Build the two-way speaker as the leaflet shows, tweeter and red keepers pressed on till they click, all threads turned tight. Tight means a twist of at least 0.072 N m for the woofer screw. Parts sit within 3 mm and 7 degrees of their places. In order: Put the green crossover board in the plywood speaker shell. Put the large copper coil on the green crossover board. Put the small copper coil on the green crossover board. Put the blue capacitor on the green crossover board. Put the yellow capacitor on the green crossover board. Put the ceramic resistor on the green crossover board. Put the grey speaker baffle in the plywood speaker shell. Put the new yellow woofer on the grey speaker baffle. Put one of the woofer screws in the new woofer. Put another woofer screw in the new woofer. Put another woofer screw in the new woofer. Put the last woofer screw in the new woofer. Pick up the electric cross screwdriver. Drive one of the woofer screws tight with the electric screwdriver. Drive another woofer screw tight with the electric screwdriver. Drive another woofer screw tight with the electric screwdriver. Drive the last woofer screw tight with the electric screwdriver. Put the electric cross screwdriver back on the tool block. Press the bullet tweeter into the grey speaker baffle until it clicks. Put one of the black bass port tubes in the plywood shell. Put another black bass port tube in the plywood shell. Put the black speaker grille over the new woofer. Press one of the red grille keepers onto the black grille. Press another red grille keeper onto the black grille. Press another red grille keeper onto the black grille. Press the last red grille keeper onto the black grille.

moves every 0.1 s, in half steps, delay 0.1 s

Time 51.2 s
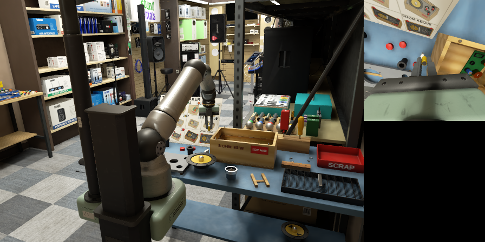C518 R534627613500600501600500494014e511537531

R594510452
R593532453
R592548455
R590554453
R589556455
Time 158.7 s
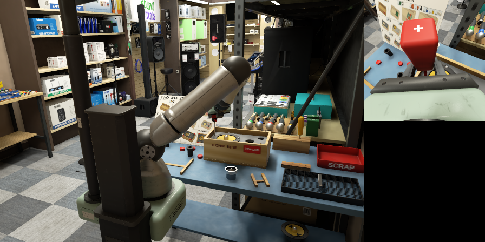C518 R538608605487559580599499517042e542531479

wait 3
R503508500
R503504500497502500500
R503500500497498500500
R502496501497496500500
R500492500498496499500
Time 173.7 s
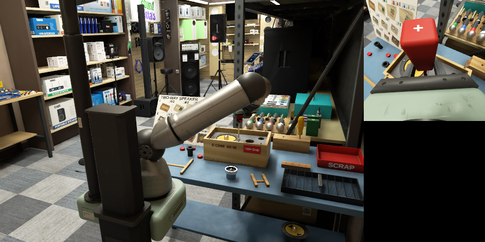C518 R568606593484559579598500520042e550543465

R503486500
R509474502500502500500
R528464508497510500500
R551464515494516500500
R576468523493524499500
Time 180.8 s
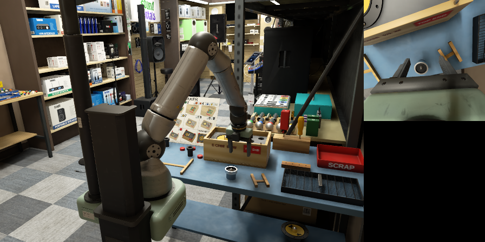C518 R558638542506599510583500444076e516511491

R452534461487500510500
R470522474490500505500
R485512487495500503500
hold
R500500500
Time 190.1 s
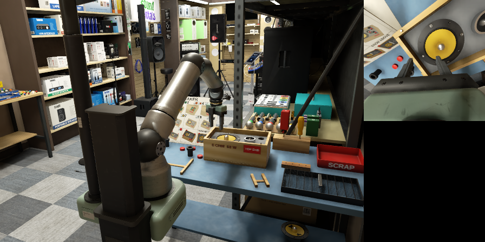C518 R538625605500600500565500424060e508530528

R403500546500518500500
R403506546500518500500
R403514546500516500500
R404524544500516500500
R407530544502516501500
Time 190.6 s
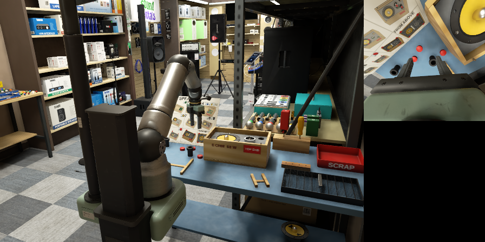C518 R511627618500600499551499414060e494532536

R408536543502516501500
R407538544500516500500
R405538543500518500500
R408538543501516498500
R414536539501514498500
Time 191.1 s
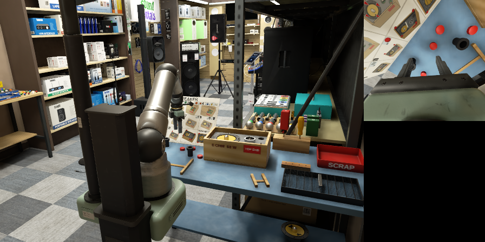C518 R485637630500600499537499407060e481541546

R421534537500514500500
R445526527502510501500
R467518514502506501500
R486508507
hold
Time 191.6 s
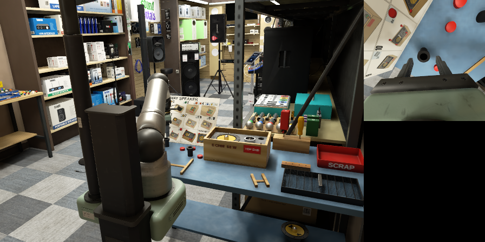C518 R469644637500600500528500404060e471552552

hold
hold
R500508500
R500516500
R500528500
R500532500
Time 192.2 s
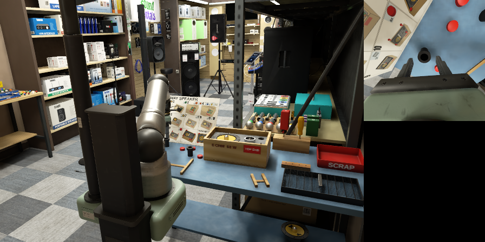C518 R469646637500600500528500404060e470553553

R500528500
R498518499
R498508499
R500502500
hold
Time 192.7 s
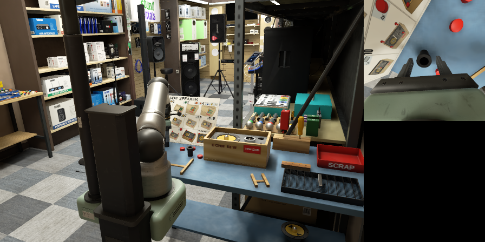C518 R469652637500600500528500404060e470556554

R500500500500500500460
R500500500500500500460
R500500500500500500460
R500500500500500500490
R500500500500500500490
R500500500500500500490
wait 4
R504486498
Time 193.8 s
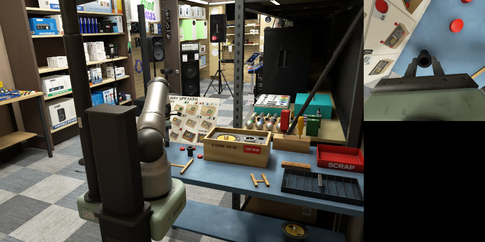C518 R469652637500600500528500404037e470557554

R514470493
R535454480
R557446467e538440472
R573442457e547434464
R583444452
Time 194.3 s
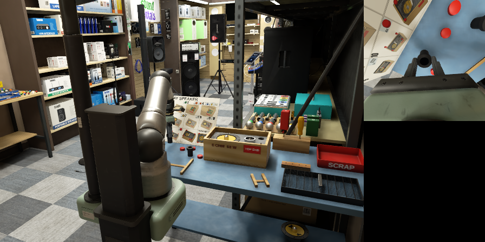C518 R476643633500600500528500404037e475547550

R585446449
R588446449
R588446449
R587446451
R585446449
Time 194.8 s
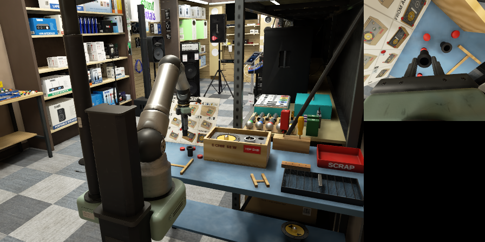C518 R500628619500600500528500404037e486531538

R588448449
R591456449
R591468446
R595482444
R598494444
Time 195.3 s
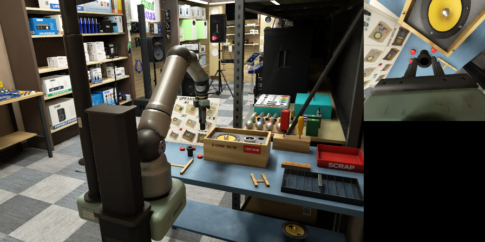C518 R525615605500600500528500404037e496522527

R598502444
R599504443
R599504443
R601506444e549510474
R598506444e551514475
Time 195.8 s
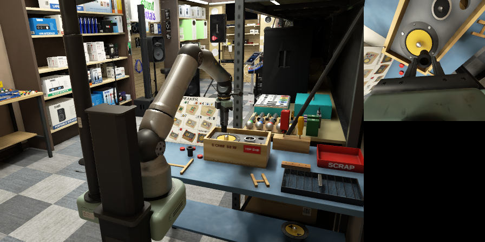C518 R552615590500600500528500404037e507522519

R598508444
R598508444
R596512443
R584522451
R567534462
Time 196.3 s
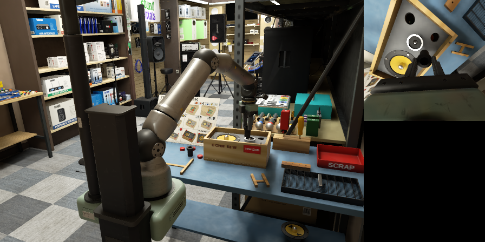C518 R579617574499600500528500404037e520527513

R541536477
R520530488
R505516497
hold
hold
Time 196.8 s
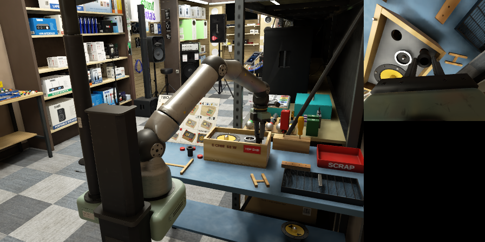C518 R589625569500600500528500404037e527532513

hold
R502504501
R502510501
R502516501
R499518502
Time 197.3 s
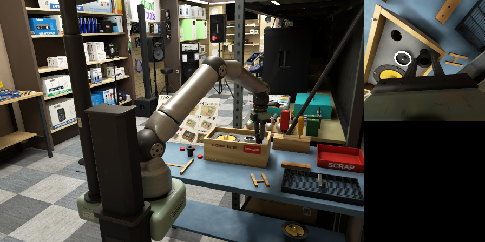C518 R589626569500600500528500404037e527533513

R500514500
R500508500
R500504500
hold
hold
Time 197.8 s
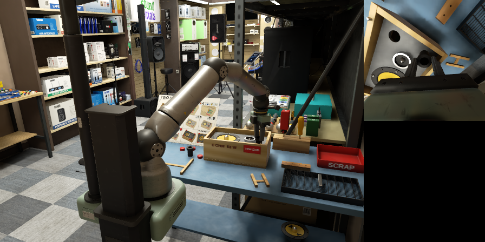C518 R589629569500600500528500404037e528534513

hold
R500508500
R500520500
R500532500
R500538500
R500530500
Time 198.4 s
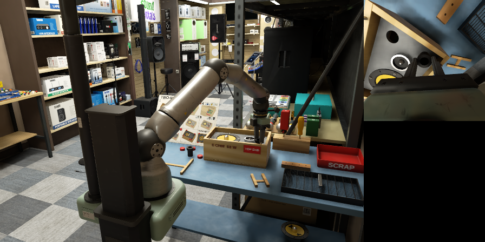C518 R589633569500600500528500404037e529536514

R500518500
hold
hold
R500502500
hold
R500502500500500500510
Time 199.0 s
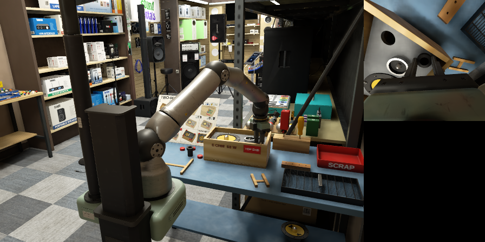C518 R589638569500600500528500404037e530538515

hold
hold
hold
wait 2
R500486500
R500466500
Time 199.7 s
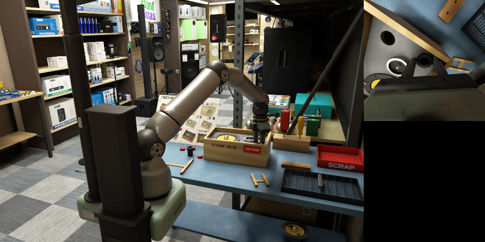C518 R589638569500600500528500404047e530538515

R500438500
R496420502
R481422507500500497500
R460436516
R434462525501500496500
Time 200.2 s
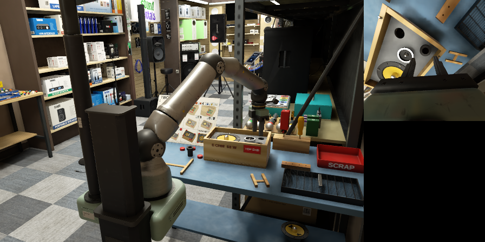C518 R586620570501600500528500404047e525530513

R416484531502500494510
R405496534502500491500e446458501
R402498537502500491500
R401500536501500493500
R399500538502500494500
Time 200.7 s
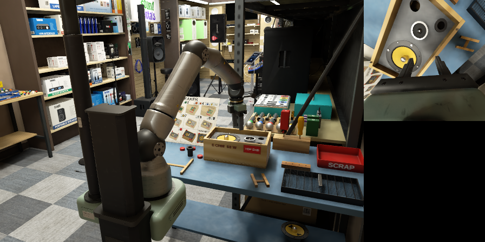C518 R562616579508600502528500404057e510518513

R401500536502500494500
R401498536501500493503
R401498539502500491500
R401500539502500491500
R401500536501500493500
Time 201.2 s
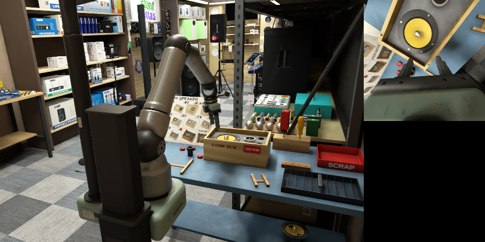C518 R534616589515599504528500404060e494512516

R403506536502500494500
R410520534502500494500
R419538530502500494500
R437562525502500494500
R454580516501500496500
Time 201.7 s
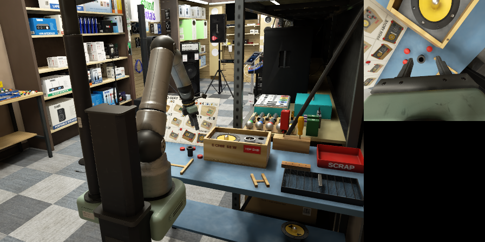C518 R510622598521597506527500404060e481513521

R470588511
R482582506
R492560503
R496536502
R500516500
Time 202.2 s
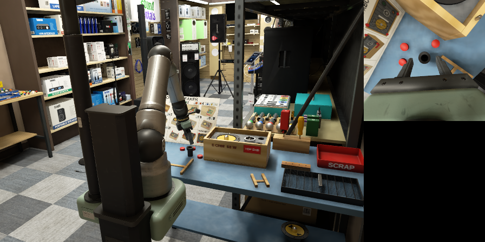C518 R504642600523597506527500404060e476522532

hold
hold
hold
R500508500501500498500
R500516500
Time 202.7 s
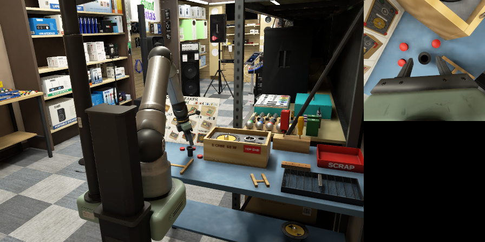C518 R504643600523597506527500404060e476523533

R498528499e507514511
R500534500
R500528500
R497518500
hold
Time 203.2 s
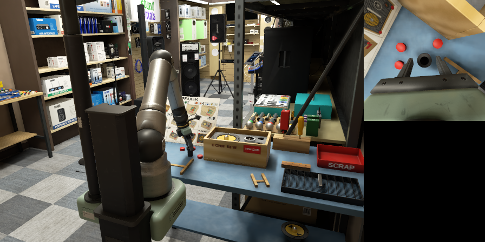C518 R504651600523597507527500404060e477527536

hold
R502500501500498500460
R502500501500500500460
R500500500500500500460
R498500499500500500490
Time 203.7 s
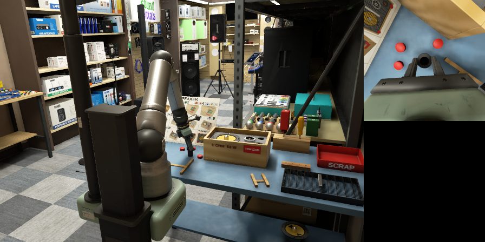C518 R504651600523597507528500404037e477527537

R500500500500500500490
R500500500500500500490
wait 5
R503484500
R507466501
R517444499
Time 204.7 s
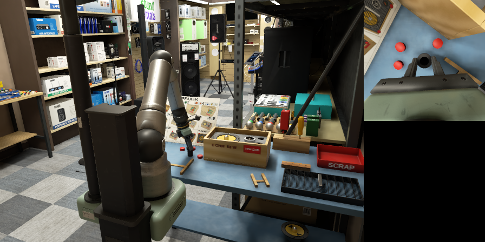C518 R504650600524597507528500404037e477527536

R527424497
R538410496
R545406497
R554414496
R558424494
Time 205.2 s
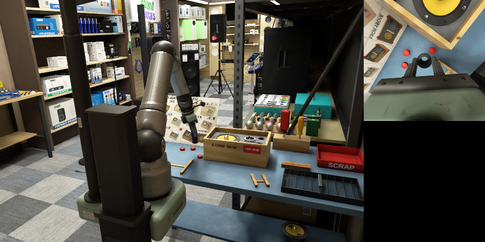C518 R512629599523597507528500404037e481517526

R573446494
R586468492
R600488491
R606498490
R606504490
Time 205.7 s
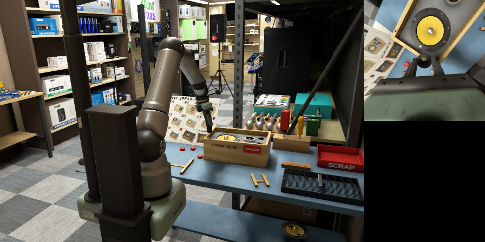C518 R534616598523597507528500404037e490515521

R606506490
R606504490
R607506489
R607506489e564538499
R606506490
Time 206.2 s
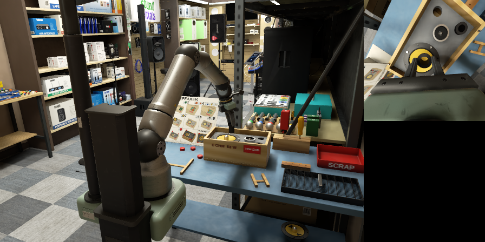C518 R563618595523597507528500404037e504523522

R604506489
R603508491
R594516491
R577524493
R551524496
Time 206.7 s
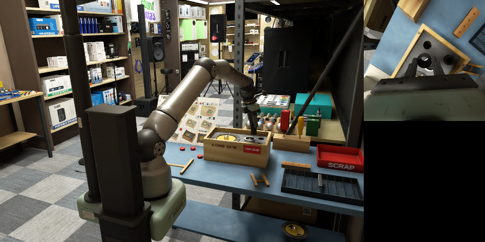C518 R591620592523597507528500404037e521537523

R528522498
R510512501
hold
R500500500
hold
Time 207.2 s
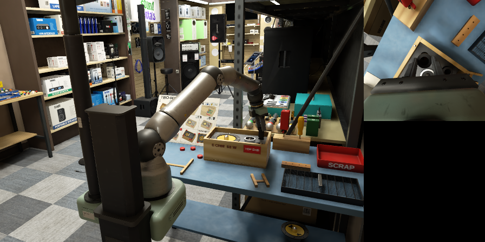C518 R599624592523597507528500404037e526543524

hold
R500504500
R502510501
R502516501
R502518501
R500514500
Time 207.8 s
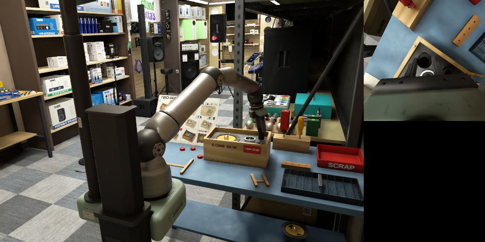C518 R599627592523597507528500404037e526544524

R500508500
hold
hold
hold
R500510500
R500520500
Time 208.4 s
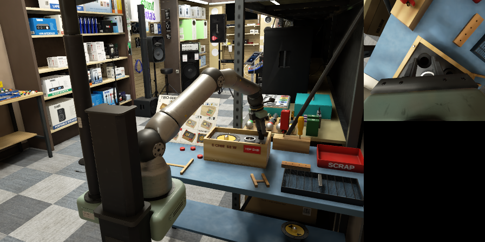C518 R599629592523597507528500404037e526545525

R500532500
R500538500
R500532500
R500518500
hold
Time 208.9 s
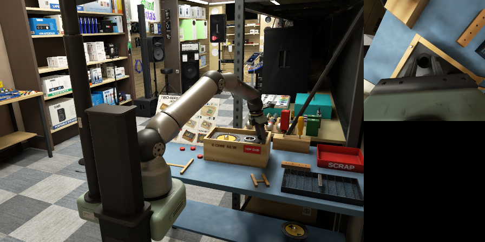C518 R599637592523597507528500404037e527549526

hold
R500502500
hold
R500504500499500502510
hold
R500502500500500500500
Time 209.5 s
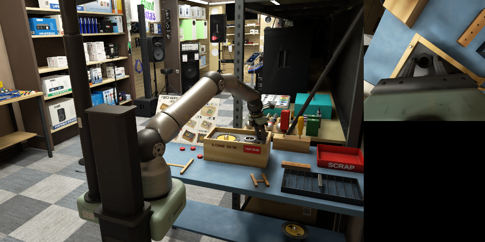C518 R599637592523597506528500404047e527549526

hold
hold
hold
R500484500
R500464500
R501436498
